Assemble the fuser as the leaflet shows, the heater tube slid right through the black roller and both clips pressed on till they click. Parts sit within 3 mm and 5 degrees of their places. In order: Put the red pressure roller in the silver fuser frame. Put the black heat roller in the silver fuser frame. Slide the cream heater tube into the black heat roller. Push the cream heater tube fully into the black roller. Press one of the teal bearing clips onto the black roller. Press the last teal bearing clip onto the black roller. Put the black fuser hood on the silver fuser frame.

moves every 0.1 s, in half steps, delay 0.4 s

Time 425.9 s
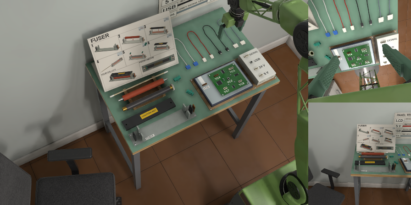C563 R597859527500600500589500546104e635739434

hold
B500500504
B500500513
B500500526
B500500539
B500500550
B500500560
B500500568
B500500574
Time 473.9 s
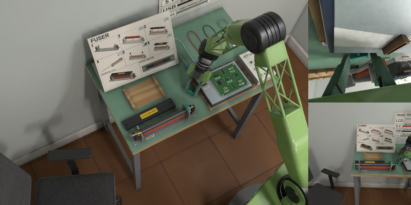C563 R553918478466576445585500448044e603770461

hold
hold
R499486499
R497460497
R490434487503496497500
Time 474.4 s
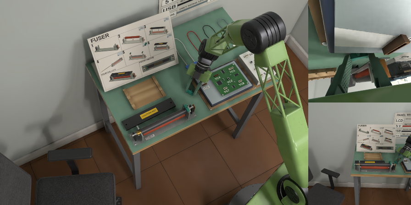C563 R553918478466576445585500448037e603770461

R477418475507486496500
R465418461514468494500
R461428451524446492500
R455448449532430489500
R452464449537422494500
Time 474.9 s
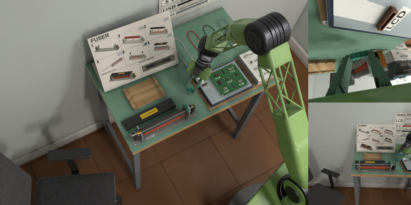C563 R551909476468578445586500449037e604765456

R452480454538422498500
R450490457538422503500
R447496460537424510500
R445500459534424516500
R444498460533424520500
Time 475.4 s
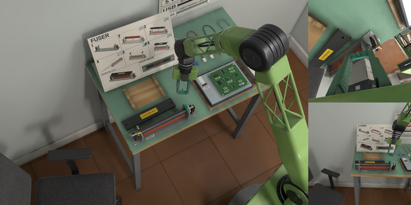C563 R540894463501591460600501504037e594753432

R440498459529422525500
R440498459525426526500
R444498460518434528500
R447498460513440527500
R457498467510450524500
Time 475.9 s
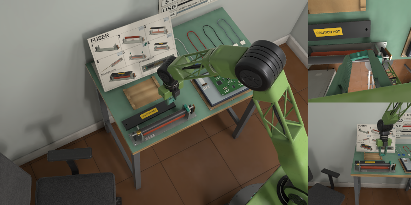C563 R525893453505600495573500568037e586746411

R465500472506462520500
R471500475502468518500
R468502475502468516500
R470500474502468516500
R470502471499468516500
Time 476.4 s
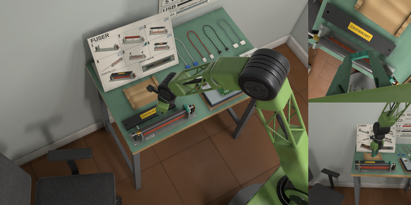C563 R512892442481598506525499597037e586742400

R471502472497470514500
R471504472497470514500
R471502472499470516500
R468502470499470516500
R462508461496466516500
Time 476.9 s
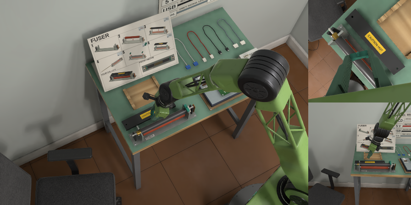C563 R504893436468595500499500600037e586742399

R455514454493462519500
R457520456493466516500
R465528464495478511500
R477530475497488506500
R490518487
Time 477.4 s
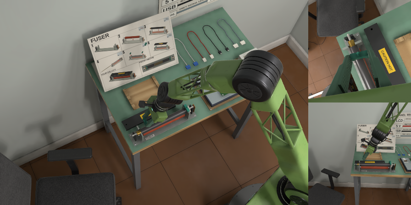C563 R495894426457589485468500595037e582744400

hold
hold
hold
R500504500
R499510501
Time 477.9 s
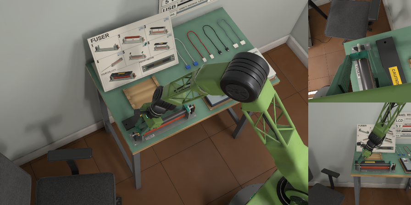C563 R488900419453585476454500589037e574750402

R499512501
R501508501
R504502501499500501500
R504502501499500504500
R504502501495500509500
R506502500492500514500
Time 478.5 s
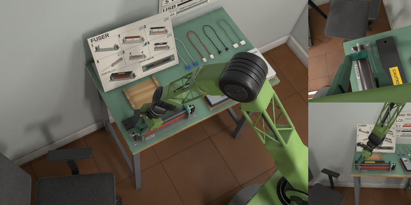C563 R488902420453585476454500589037e573751403

R504502501488500521500
R503500500486500526500
R501502501486500523500
R501502501489498520500
R500502500492498514500
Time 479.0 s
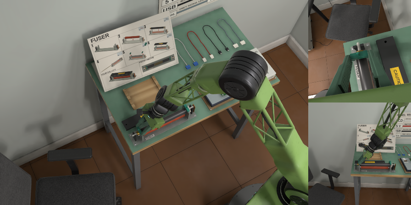C563 R489902420447581473454500589037e573752406

R499504499
R499504499500500503500
hold
hold
R499508499
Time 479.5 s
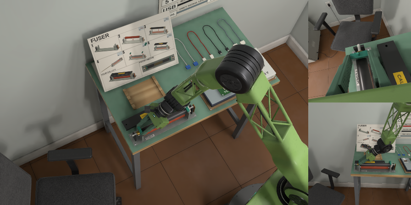C563 R489902420433565465454500589036e572756414

R499512499
R499516499
R499518499
R499518499
hold
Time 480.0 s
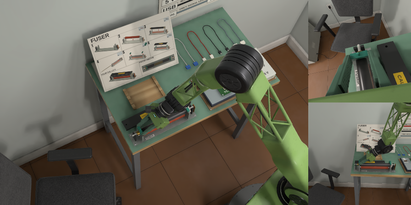C563 R489902420431564465455499589036e572757414

hold
R499512499
R499508499
R499506499
R499502499500500497500
hold
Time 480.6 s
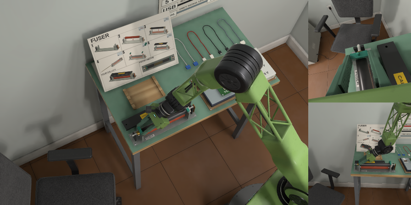C563 R489902420431563465454499589036e572757415

R499500499
hold
hold
R499500499500500500510
R499500499500500500508
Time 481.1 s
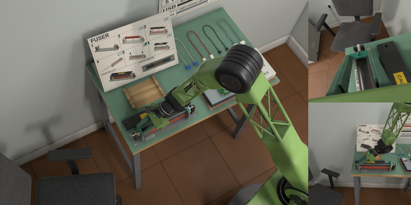C563 R489902420432565466454499589036e572757414

hold
hold
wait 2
R509488505500500500516
R517476511
R524466515
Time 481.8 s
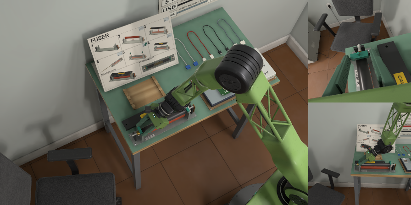C563 R489902420432565466454499589045e572756414

R522468518500500497500
R518476528505500486500
R512486542512498473500
R509492545516498469500
R509498539516500469500
R509500531516500471500
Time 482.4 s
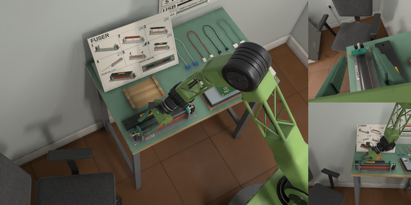C563 R492897422432565466454500589061e578752414

R508500530515500473500
R508502530515500473500
R508502530515500473500
R511506529516500471500
R511508529516500471500
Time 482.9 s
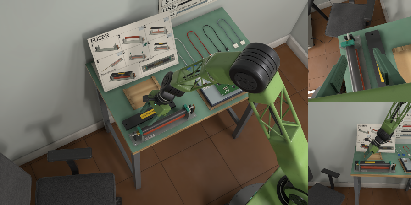C563 R496894433452584474454500589061e582748409

R509508531515498470500
R512514534516498469500
R514524538519500466500
R512534534516500469500
R506542522509500481500
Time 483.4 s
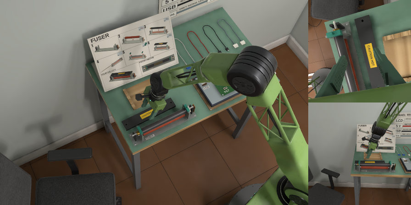C563 R498895440472595485453500589061e579749407

R503538511504500493500
hold
hold
R501500499
hold
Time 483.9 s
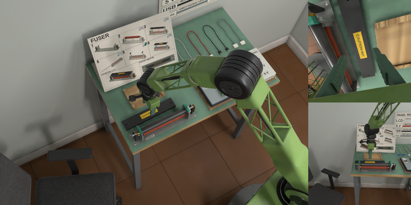C563 R501901449499600499453500588061e570755408

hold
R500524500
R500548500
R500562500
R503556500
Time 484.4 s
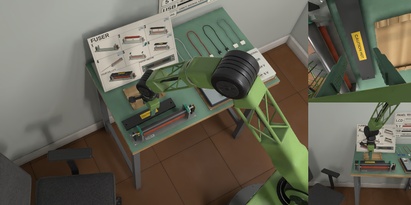C563 R501904450500600500453500588061e568757409

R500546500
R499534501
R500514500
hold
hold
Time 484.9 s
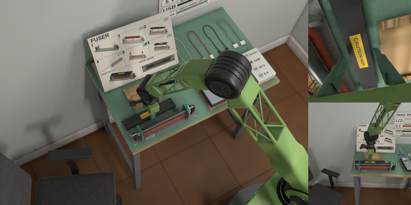C563 R501914450500600500453500588061e563762412

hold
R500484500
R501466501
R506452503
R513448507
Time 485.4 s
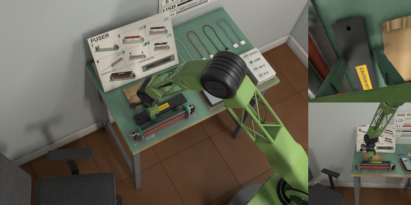C563 R501920450500600500453500588061e561764413

R539446518
R561450528
R560470530
R543492522
R521502509
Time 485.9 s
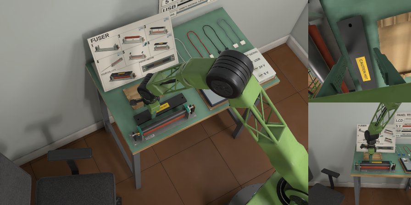C563 R502911450500600500453500588061e566759411

R509500503
hold
hold
R501526501
R504550501
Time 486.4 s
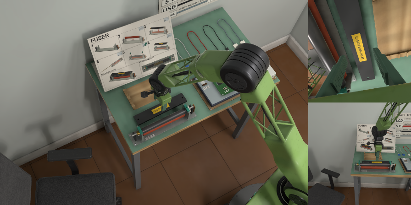C563 R515904456500600500453500588061e576753413

R503562503
R504554501
R503546500
R500534500
R500514500
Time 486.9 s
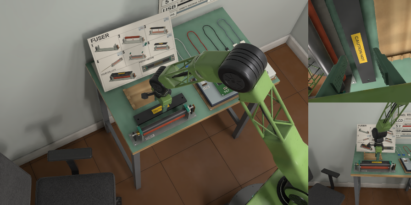C563 R515910456500600500453500588061e574756415

R500504500
hold
hold
R500500500500500500460
R500500500500500500460
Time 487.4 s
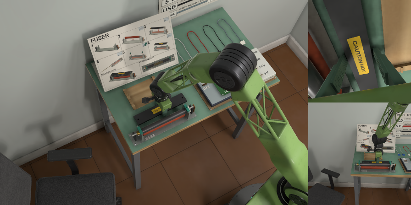C563 R515920457500600500453500588061e569761419

R500500500500500500460
R500500500500500500460
R500500500500500500490
R500500500500500500490
R500496500500500500490
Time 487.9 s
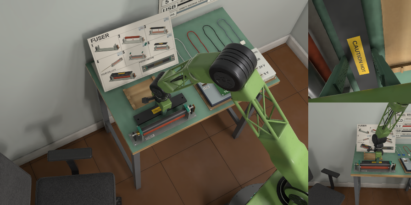C563 R515920457500600500453500588052e569761419

R500474500
R500446500
R500416497
R501400490
R505400472
R506414450500502500500
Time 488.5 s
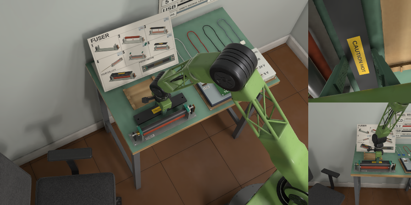C563 R515918457500600500453500588051e570760418

R508454425
R509494412499502499500
R507524426
R506532450
R505524477
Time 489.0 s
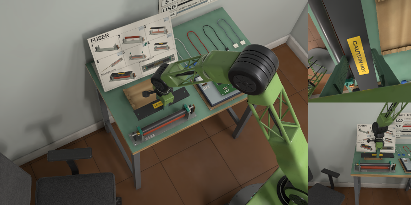C563 R516894451500600500453500588051e582747406

R501510493
R500500500
hold
R500500500
R500504500
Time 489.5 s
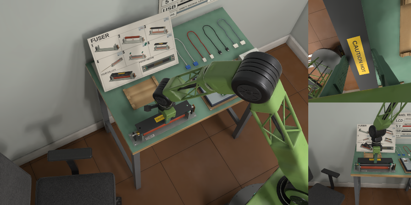C563 R518898435500600500454500589051e581744399

R500510500
R500512500
R500510500
R500510500
R500510500
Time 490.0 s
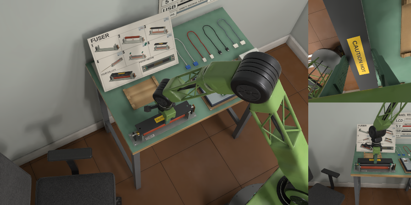C563 R518898435500600500454500589051e581745399

R500512500
R500510500
hold
hold
hold
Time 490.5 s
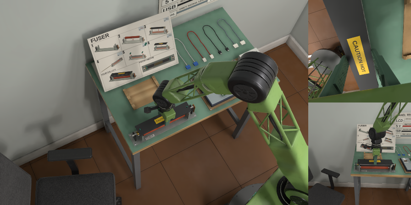C563 R518901435500600500454500589051e579746400

hold
hold
R500502500500500500540
R500502500500500500540
R500502500500500500540
R500500500500500500537
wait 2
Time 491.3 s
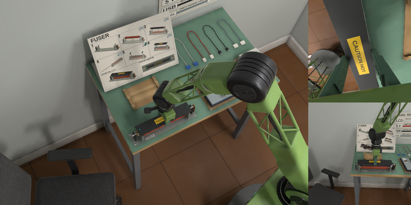C563 R518902435500600500454500589052e578747400

R500498500
R500482500
R500460500
R500436500
R500420500
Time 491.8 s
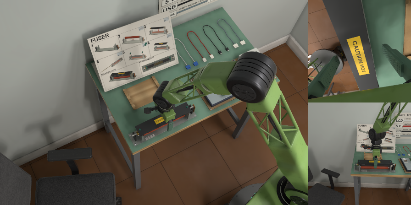C563 R518903435500600500454500589104e578747400

R500414500
R500418500
R500436500
R500456500
R500476500
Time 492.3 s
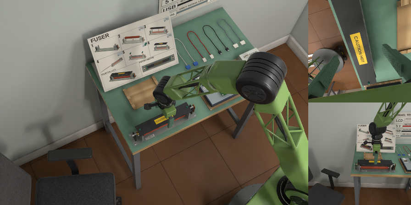C563 R518893435500600500454500589104e585741396

hold
hold
hold
hold
hold
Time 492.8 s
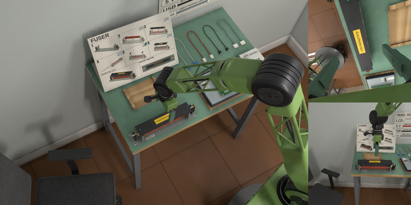C563 R518875435500600500454500589104e594736391

hold
hold
hold
hold
hold
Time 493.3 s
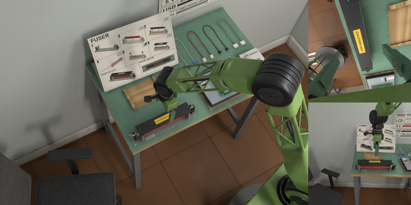C563 R518875435500600500454500589104e594736391

hold
hold
hold
hold
hold
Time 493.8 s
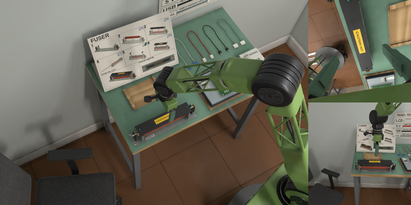C563 R518875435500600500454500589104e593736391

done
